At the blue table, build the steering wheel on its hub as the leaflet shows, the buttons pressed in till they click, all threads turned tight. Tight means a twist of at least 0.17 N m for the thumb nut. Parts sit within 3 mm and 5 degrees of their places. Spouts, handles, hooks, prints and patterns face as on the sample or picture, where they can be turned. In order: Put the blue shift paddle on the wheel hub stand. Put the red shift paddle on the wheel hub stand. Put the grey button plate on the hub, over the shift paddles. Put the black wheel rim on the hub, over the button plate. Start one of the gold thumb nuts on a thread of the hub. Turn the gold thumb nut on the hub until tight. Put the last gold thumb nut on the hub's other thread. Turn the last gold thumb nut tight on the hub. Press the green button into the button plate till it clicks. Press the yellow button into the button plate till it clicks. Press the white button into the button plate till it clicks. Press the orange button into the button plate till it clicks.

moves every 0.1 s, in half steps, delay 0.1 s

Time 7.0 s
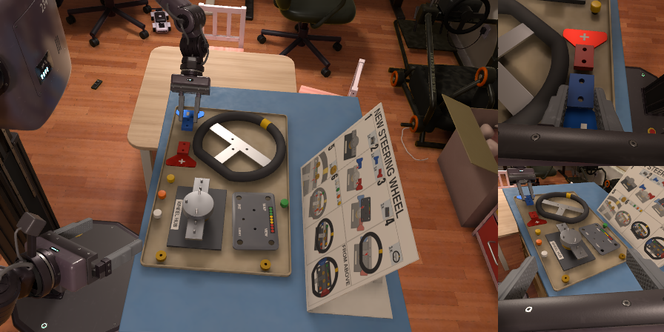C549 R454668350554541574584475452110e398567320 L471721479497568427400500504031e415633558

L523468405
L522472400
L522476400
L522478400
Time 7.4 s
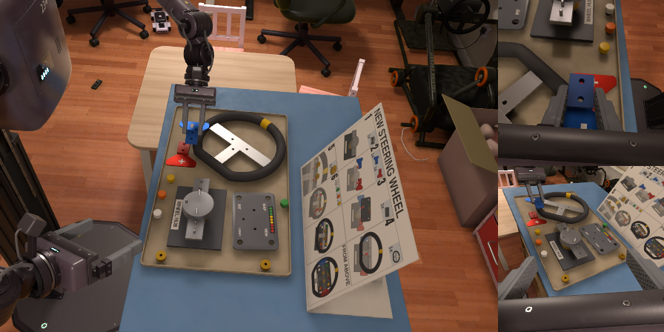C549 R454668350554541574584475452110e397567320 L477713456497568427400500504031e424637554

L522480400
L521482402
L522484403
L521488409
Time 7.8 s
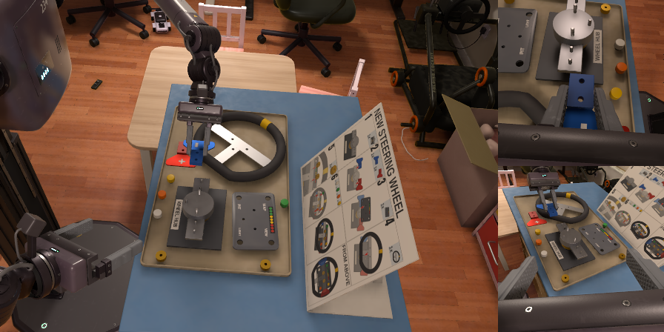C549 R454668350554541574584475452110e397567320 L482709434497568427400500504031e437644544

L515496428
L510504449
L504510475
L500512493
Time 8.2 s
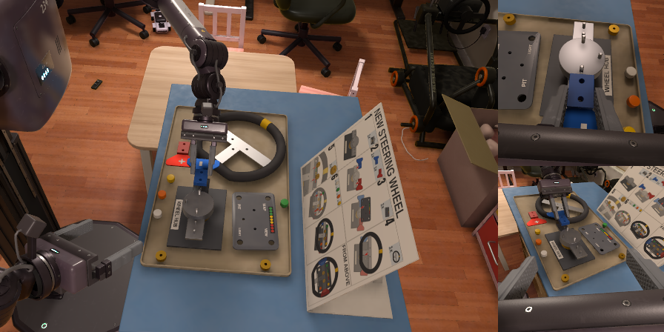C549 R454668350554541574584475452110e397567320 L486710419497568427400500504031e447648533

L498508501
hold
hold
hold
hold
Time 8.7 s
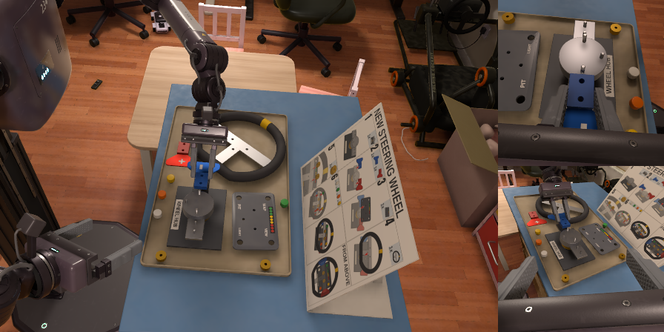C549 R454668350554541574584475452110e397567320 L486711419497568427400500504031e447649532

hold
L496498505
hold
hold
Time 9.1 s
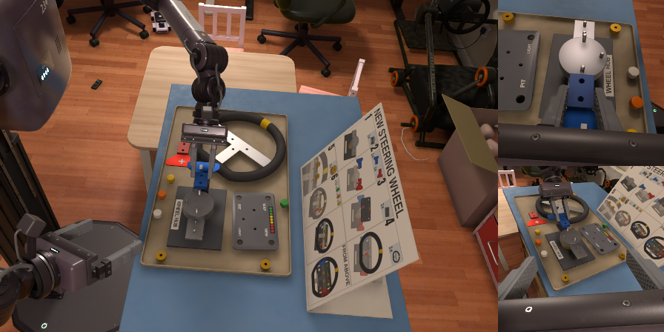C549 R454668350554541574584475452110e397567320 L486711419497568427400500504031e447649532

L498500501
hold
hold
hold
L497502502497498500500
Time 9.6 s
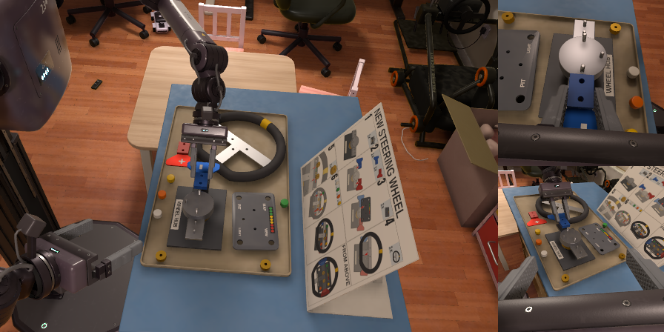C549 R454668350554541574584475452110e397567320 L486711419497568427400500504031e447649532

L497504502
L500506503
L500512503
L497516502
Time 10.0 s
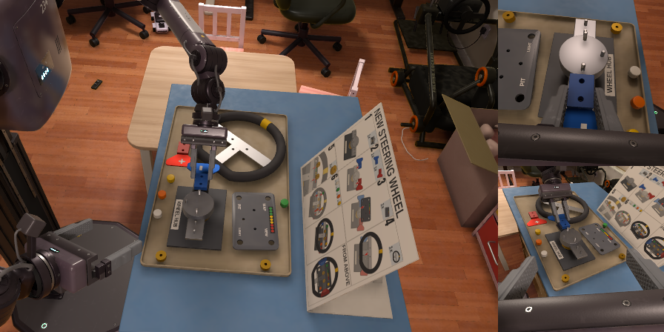C549 R454668350554541574584475452110e397567320 L486713419498567426400500503031e446650532

L498514501
L498508501
L498504501
hold
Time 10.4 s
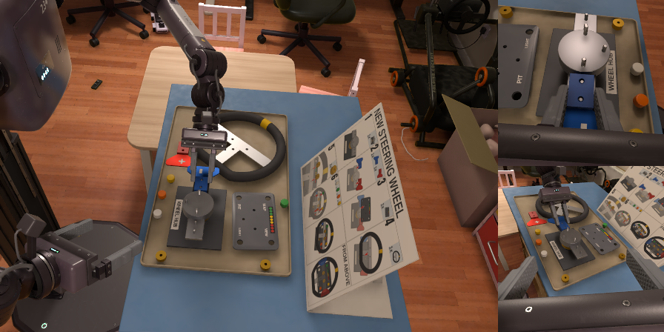C549 R454668350554541574584475452110e397567320 L486715419498567426400500503031e446651531

hold
hold
L497502502500500500513
hold
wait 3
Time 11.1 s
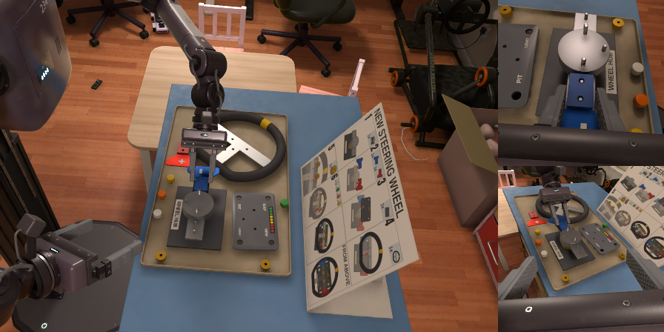C549 R454668350554541574584475452110e397567320 L486716419498567426400500503042e446651531

hold
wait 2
L499488506
L499478508500500500491
L496470515
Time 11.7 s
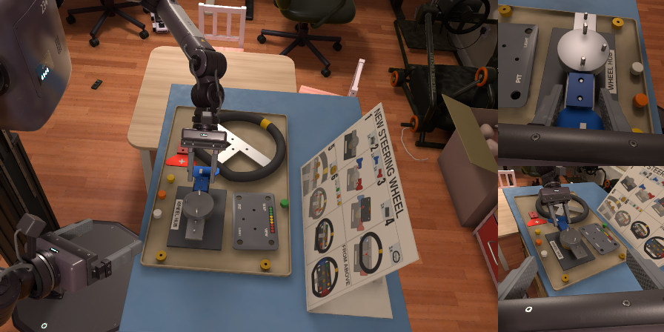C549 R454668350554541574584475452110e397567320 L486715419498567426400500503044e446651532

L488470528502500499500
L478478552504500499500
L468488572507500500500
L463496586510500500500
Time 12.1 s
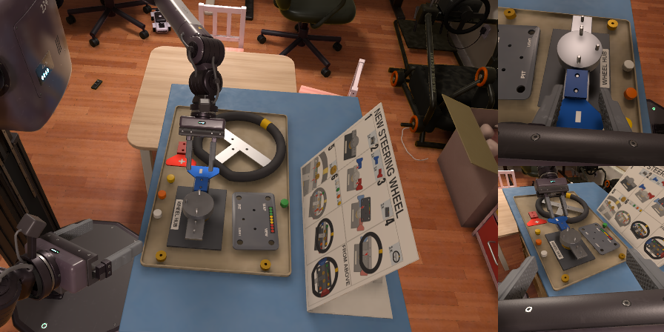C549 R454668350554541574584475452110e397567320 L484709426498568427400500503037e443647538

L460504592512502499500
L459510594512502499500
L460514588511500502500
L465518572508500501500
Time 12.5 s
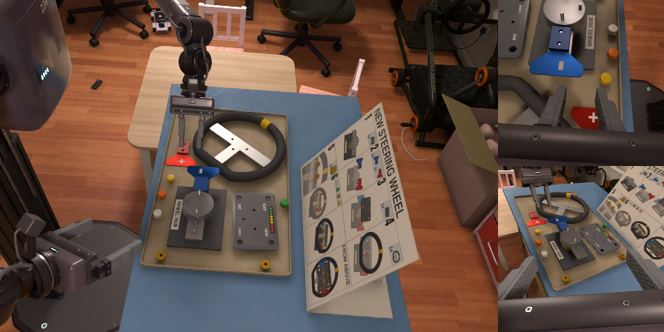C549 R454668350554541574584475452110e397567320 L475710445499574433400501503035e432640549

L473522551
L484522526503500500500
L493518510
L498510501
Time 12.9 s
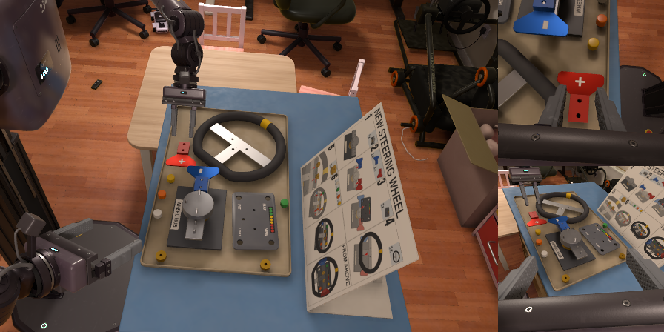C549 R454668350554541574584475452110e397567320 L470714457498577436400500503035e424636554

hold
L497500500
hold
hold
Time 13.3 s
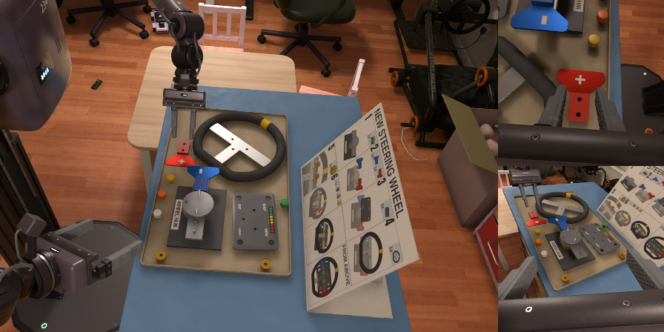C549 R454668350554541574584475452110e397567320 L470716457498577437400500503035e424637554

hold
L499508498
L499518496
L498526494
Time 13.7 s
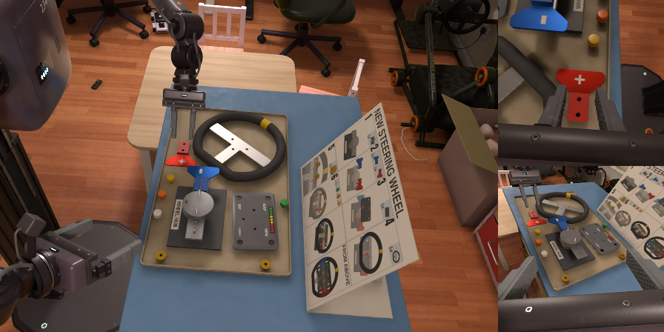C549 R454668350554541574584475452110e397567320 L470717457498577437400500503035e424637554

L499530491
L498528494
L498522497499502498500
L498516497
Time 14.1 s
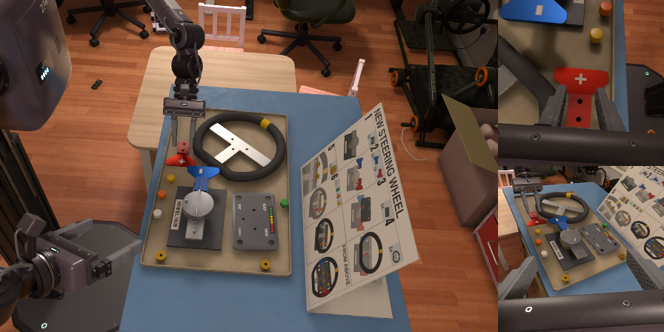C549 R454668350554541574584475452110e397567320 L470722455498577437400500503035e426641552

L498516497500500500500
L499514496
L499512496
hold
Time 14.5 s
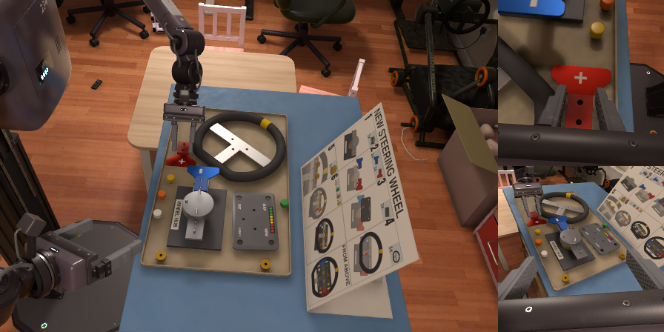C549 R454668350554541574584475452110e397567320 L470727454498577436400500504035e427643551

hold
L497500502500500500465
hold
hold
hold
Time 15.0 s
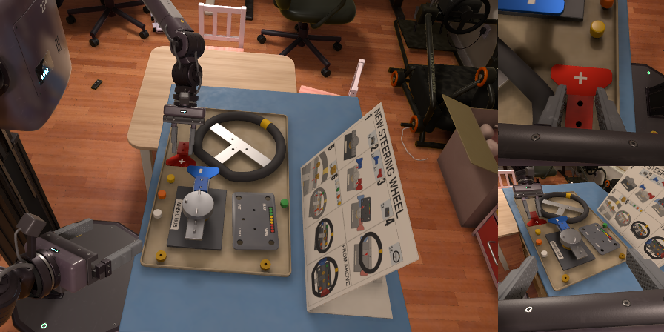C549 R454668350554541574584475452110e397567320 L470728454498577436400500504035e427643550

hold
hold
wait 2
L500488503
L499474506
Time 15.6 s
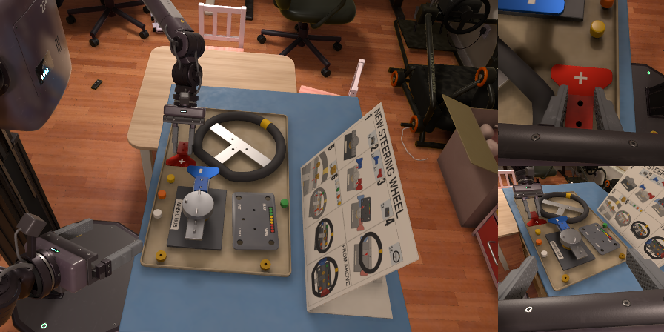C549 R454668350554541574584475452110e397567320 L470728454498577436400500504031e427643550

L502454499
L502436486e508476504
L506424464
L511424440
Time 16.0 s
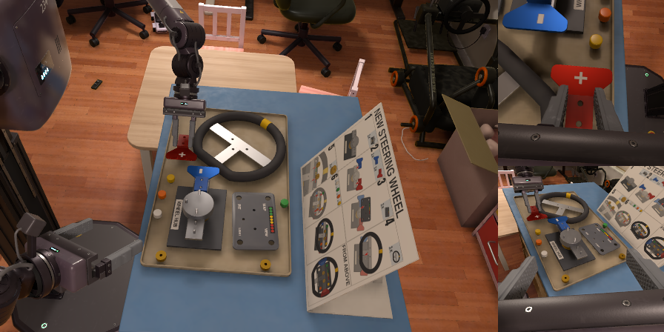C549 R454668350554541574584475452110e398567320 L470718453498577436400500503031e427639552

L514434423
L515444415
L518456408
L517466404
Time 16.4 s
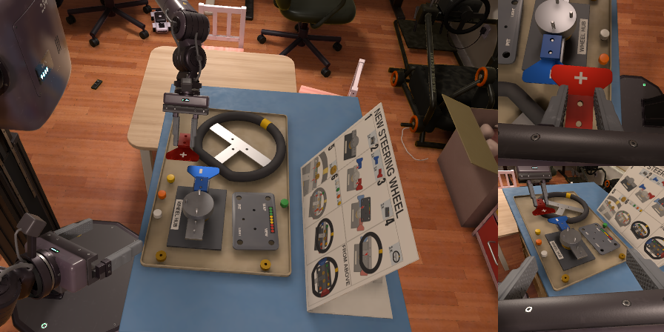C549 R454668350554541574584475452110e398567320 L474704437498577436400500504031e438640545

L518478401
L517486400
L517492400
L518496401
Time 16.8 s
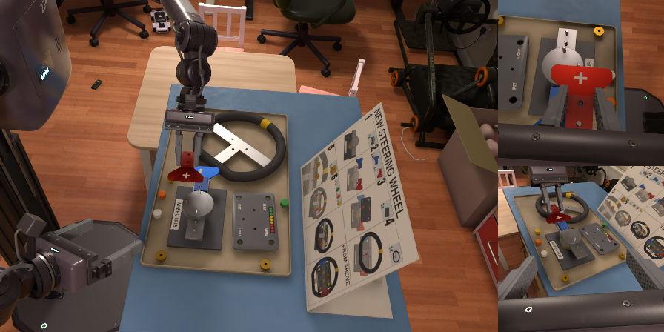C549 R454668350554541574584475452110e398567320 L478699415497577436400500504031e452644528

L519502403
L517510404
L516524412
L512534425
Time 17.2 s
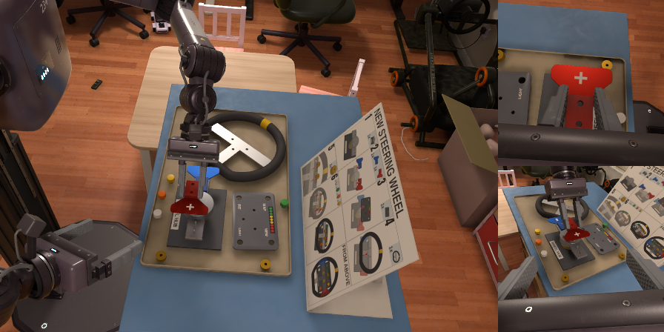C549 R454668350554541574584475452110e398567320 L482700393497577437400500504031e462646508

L508538453
L504538478
L501530494
L498518501
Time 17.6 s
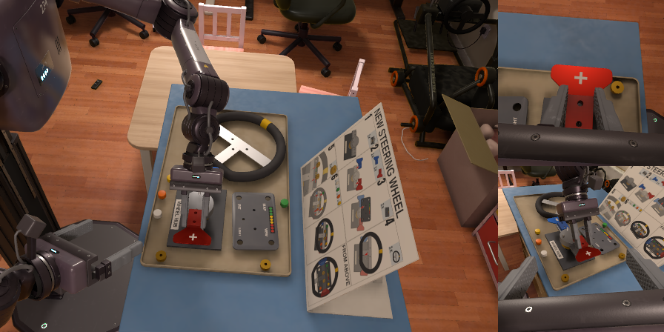C549 R454668350554541574584475452110e398567320 L485708380497577437400500504031e463649496

L498508504
hold
hold
hold
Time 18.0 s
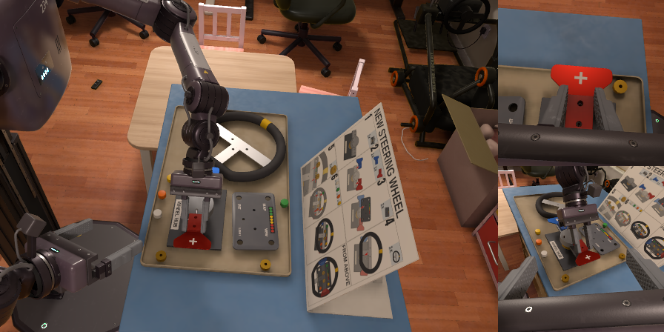C549 R454668350554541574584475452110e398567320 L485711380498577436400500504031e463650495

L498500504
L498502504
L497504502
L497506502
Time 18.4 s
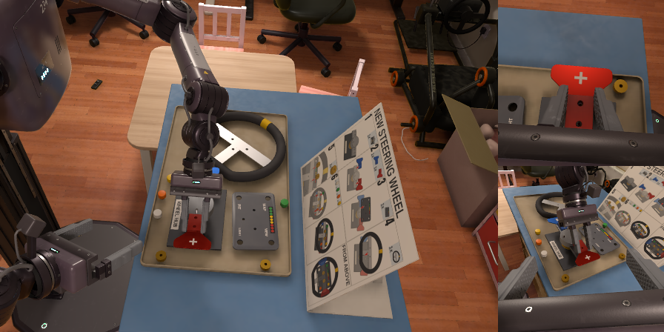C549 R454668350554541574584475452110e398567320 L485712381498577436400500504031e462650496

L497510502
L498514504
L497512502
L497510502
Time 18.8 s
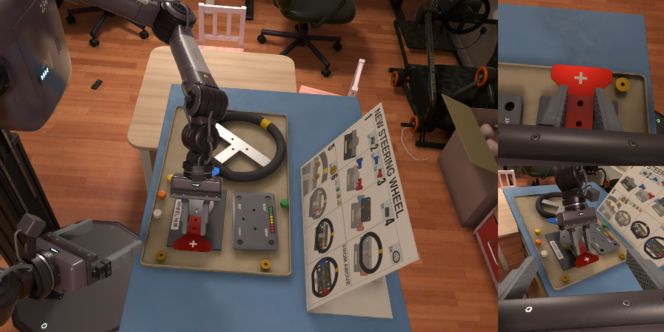C549 R454668350554541574584475452110e398567320 L484714381498577436400500504031e462651495

hold
hold
L500500503500500500513
hold
hold
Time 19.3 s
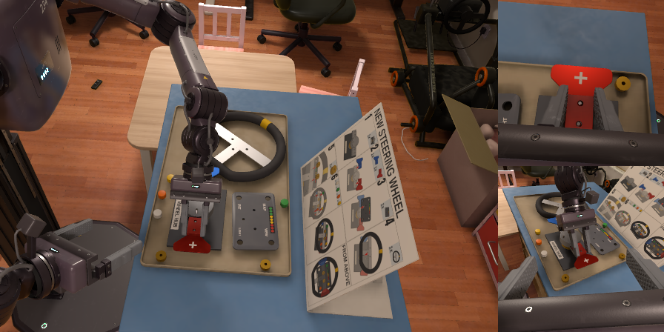C549 R454668350554541574584475452110e398567320 L484715381498577436400500504031e462652495

L498498501
hold
hold
hold
Re474506494
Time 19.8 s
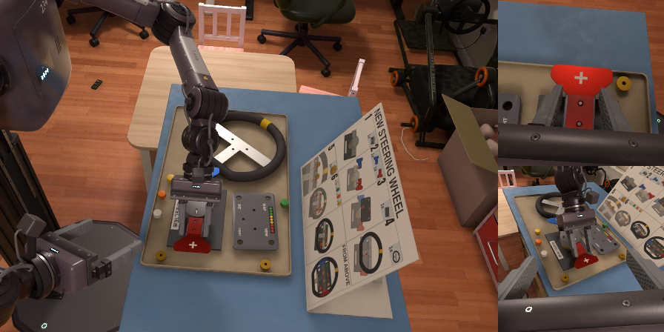C549 R454668350554541574584475452110e398567320 L484715381498577436400500504044e462652495

Re446508490
Re437512488
Re441514490
Re443518492
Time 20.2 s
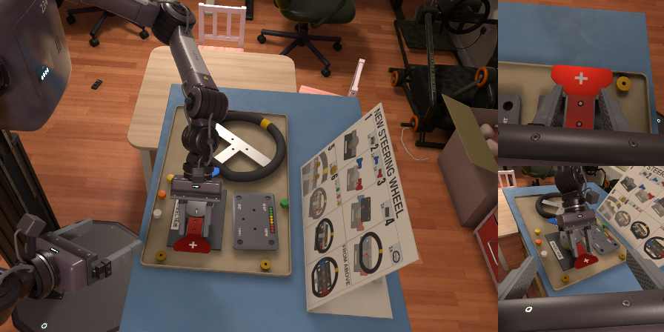C549 R454668350554541574584475452110e388568319 L484715381498577436400500504044e462651495

Re444522494
Re445524492
Re447526494
Re449530494
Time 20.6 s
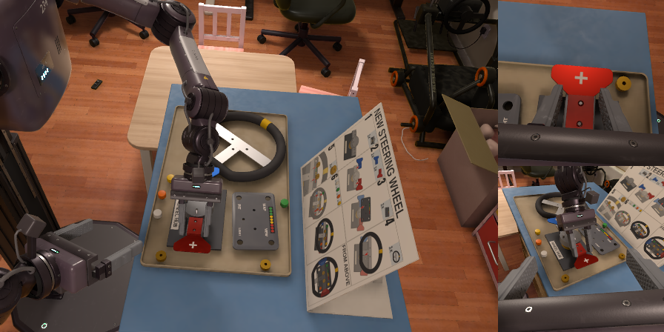C549 R454668350554541574584475452110e376572317 L484715381498577436400500504044e462652495

Re452532495
Re455534495
Re458536496
Re458538496
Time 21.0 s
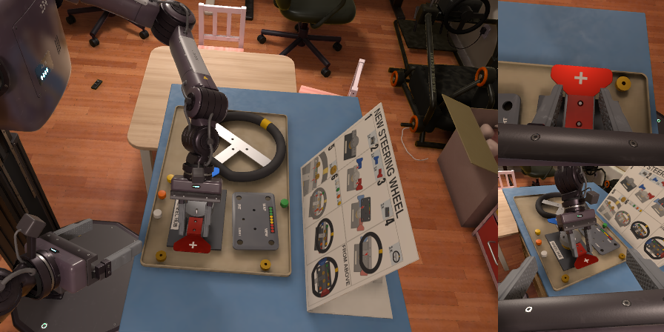C549 R454668350554541574584475452110e364578317 L484715381498577436400500504044e462652495

Re460542496
Re463544497
Re464546498
Re470546499
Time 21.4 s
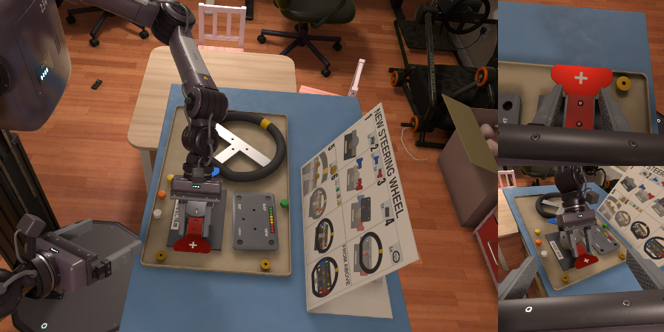C549 R454668350554541574584475452110e355587317 L484715381498577436400500504044e462651495

Re473548500
R503500505 L498492504
R512506513 L499482506
R527518527496500501500 L500472514
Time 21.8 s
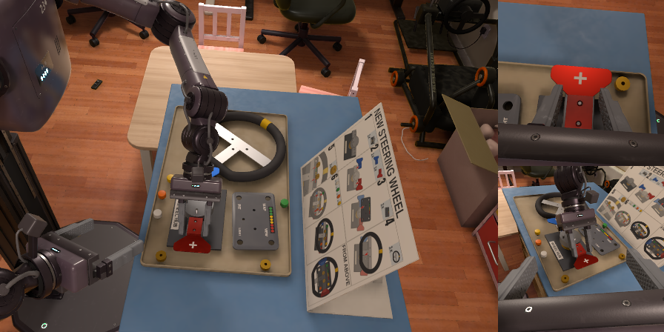C549 R455668350554541574584475452110e349595317 L484714381498577436400500504044e462652495

R546532541491500501500 L501468529500498500500
R559540551483498504500 L504470554501494502500
R562546556475498506500 L507474581503486500500
R561546555467498506500 L509482595504478499500
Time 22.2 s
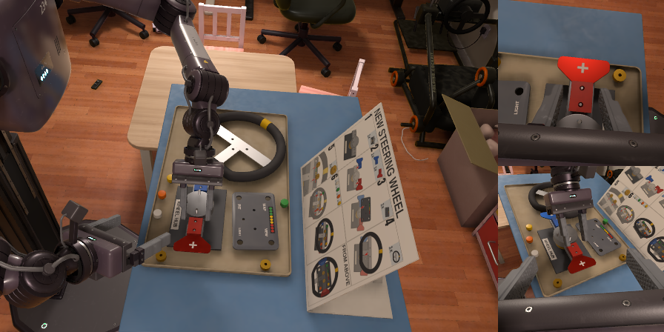C549 R464675358552547571585473455110e359600309 L485709387499577437400500501044e462649502

R556544551466496507500 L509488595506472501500
R553542546465496510500 L508492587507468500500
R552542542464496508500 L510494579506466498500
R552540542464494508500 L511496573504464499500
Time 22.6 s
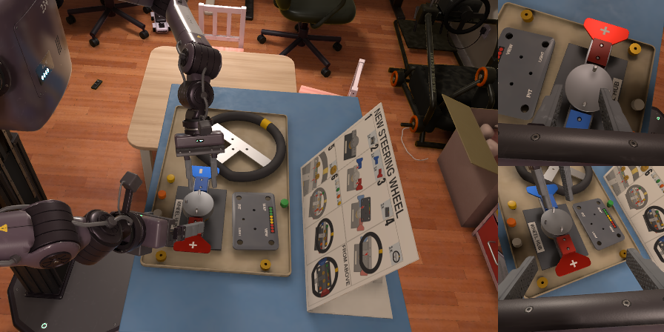C549 R477685369547566559588469465110e379610301 L488706407512580441402500481044e457648519

R552540542464492511500 L509496575504464499500
R553540543465492513500e639568519 L509496575503464498500
R551540544467492512500e644554540 L509496575500464497500
R550538546465492513500 L509496575499464496500
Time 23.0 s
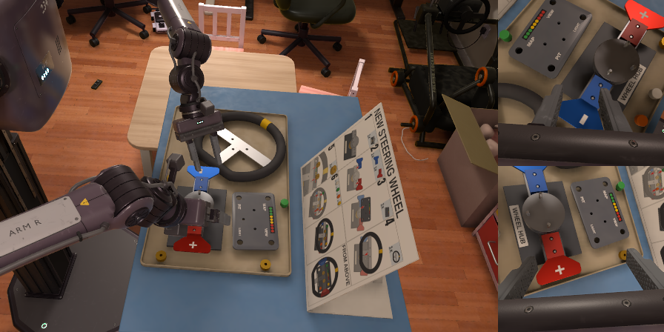C549 R491696379537584539593469480110e406625302 L491705425530581450412503452044e449646531

R548538547466492514500 L508496576499464496500
R550536546468490513500e633516587 L509494575498464494500
R550538543468490513500e621504597 L509494575498466494500
R554540548469490515500e616484611 L509494575495466493500
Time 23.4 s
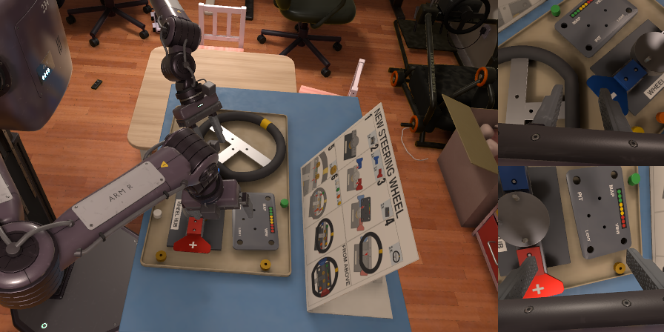C549 R503704388525595519597476494110e436632316 L493704442545579460429505430044e440644542

R558544554473492514500e608470627 L509494575494464492500
R558544550478494511500e583466620 L508494576494464492500
R549544541486496505500e555486601 L506492574494466492500
R533540528494498502500 L508492573493466490500
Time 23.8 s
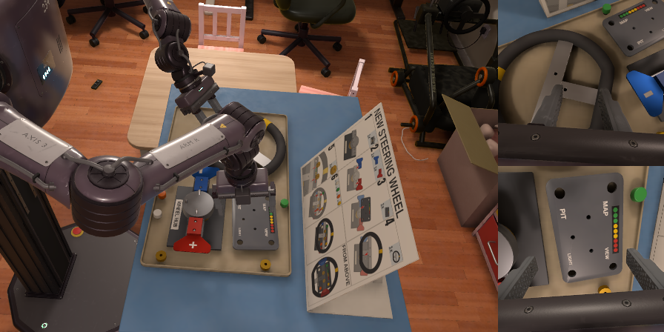C549 R516714399515599502599485503110e458627341 L496703459559575470451505413044e429640551

R514532512498498501500 L509492575492466489500
R501522502 L507492581492470489500
L508492590492472489500
L508492590494478492500
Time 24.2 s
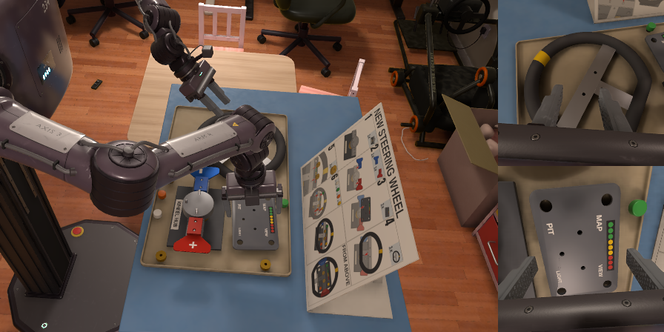C549 R519721401514599500599486504110e462629350 L498701476570569482473502404044e416634558

L507494581497486495500
L506494560498494497500
L501496536
L500498517
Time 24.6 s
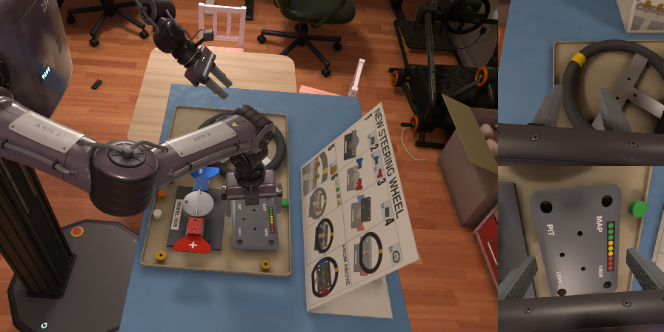C549 R519720402514599500599486504110e462629350 L500700493574566486482500402044e406625561

hold
hold
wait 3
R495498496 L497498495
hold
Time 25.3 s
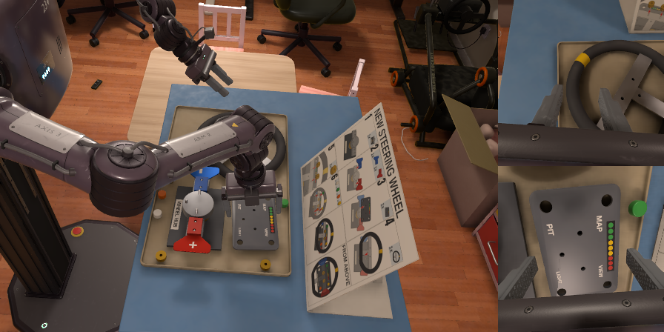C549 R519721402514599500599486504110e462629350 L500701494574566486482500402044e405624562

L497500495
hold
hold
R500508497 L499498498
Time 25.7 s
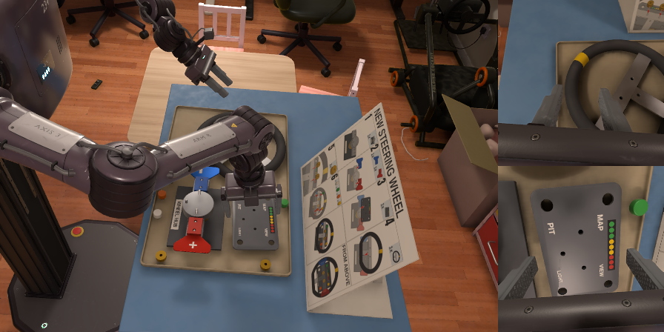C549 R519720401514599500599486504110e461629350 L500701493574566486482500402044e405624562

R502518496
R499524496
R498522497
R498518497
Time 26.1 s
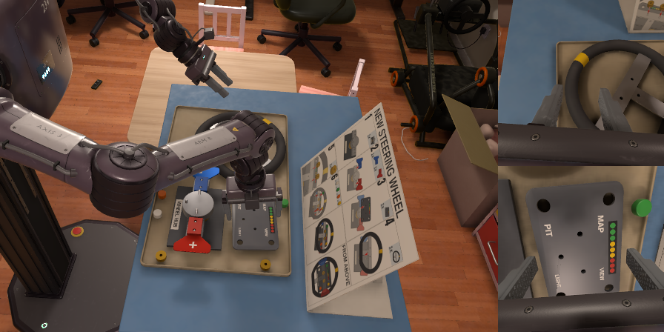C549 R520724401514599500599486504110e462630351 L500701493574566486482500402044e405624562

R499514498
R502508499
R504502499
R503502498502500503500
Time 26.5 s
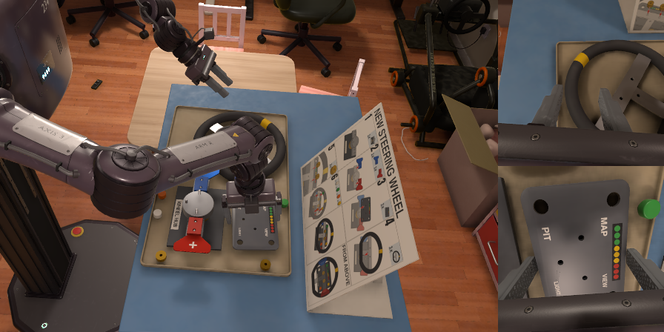C549 R520727401514599500599486504110e462632352 L500701493574566486482500402044e405624562

R499502498500500507500
R499504498500500510500
R499504498500500510500
R499504498499500513500
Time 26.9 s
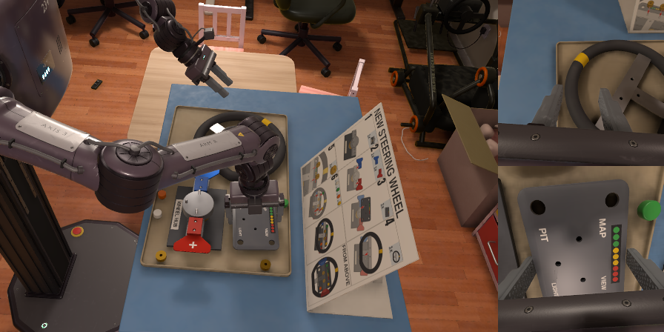C549 R521728401509600500600491504110e463632355 L500701493574566486482500402044e405624562

R499506498499500513500
R496510498499500513500
R495512496498500511500
R495512496499500508500
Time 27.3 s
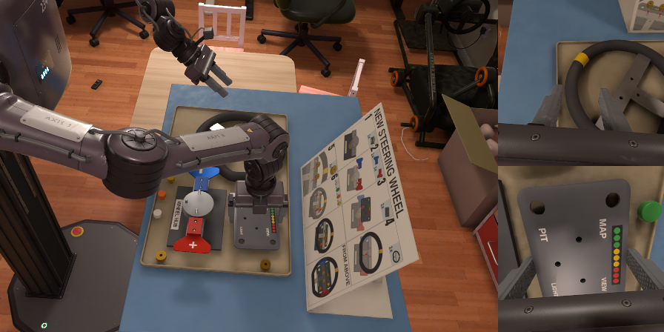C549 R521728401501600500600499504110e464633362 L499700493574566486482500402044e405624562

hold
hold
hold
R492508496501500504490
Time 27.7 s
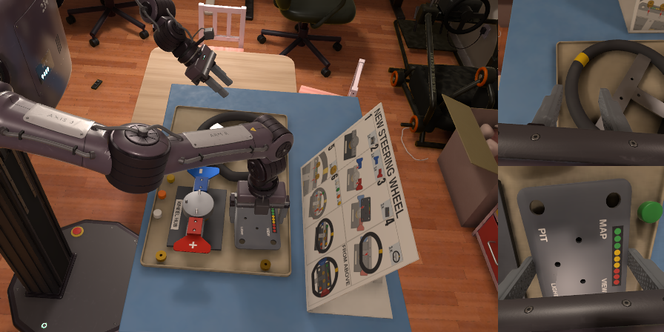C549 R522728401499600500600501504110e464633364 L500701493574566486482500402044e405624562

R493508497501500504490
R493508497500500503490
hold
hold
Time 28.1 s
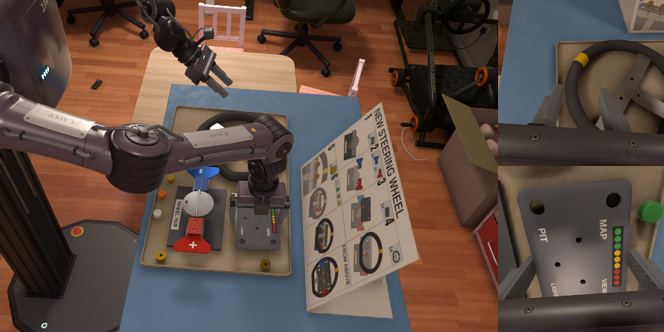C549 R522729401499600500600501504110e464633364 L500701493574566486482500402044e405624562

hold
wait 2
R492496496e504490512
R492484496e506480508
R492460499e508464497
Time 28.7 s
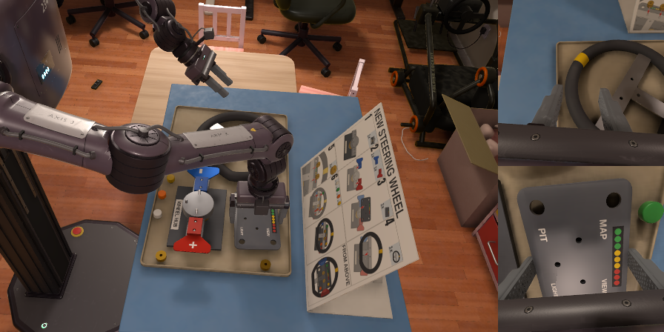C549 R521729401498600500600502504110e464632364 L500701493574566486482500402044e405624562

R487440499e506452484
R474436499500502497500e501444470
R459442497500504497500e496448464 Le506502501
R447450498500504497500e491452460 Le506504498
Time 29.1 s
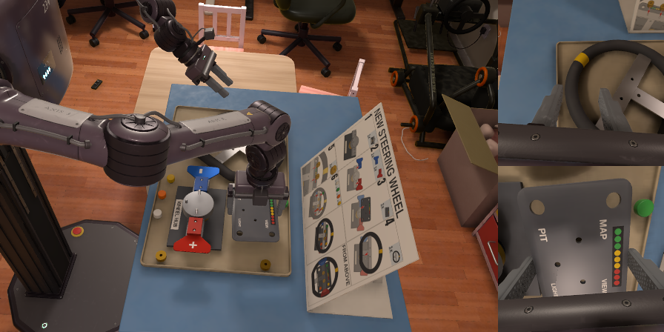C549 R519718401499600500600501503110e465622359 L500701493574566486482500402044e405624562

R436462499500504497500e486460460
R424470500500506497500e483478456
R415476502500506497500e481486452
R410482501500504497500e483476466
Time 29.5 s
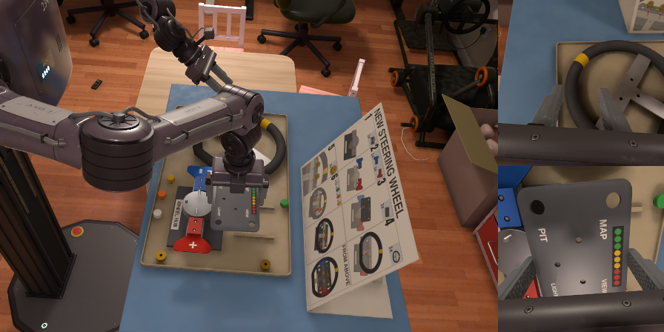C549 R505710402501600500600499500110e461613348 L500701493574566486482500402044e405624562

R415488502500504497500e485474472
R431502500
R456508500
R477512499
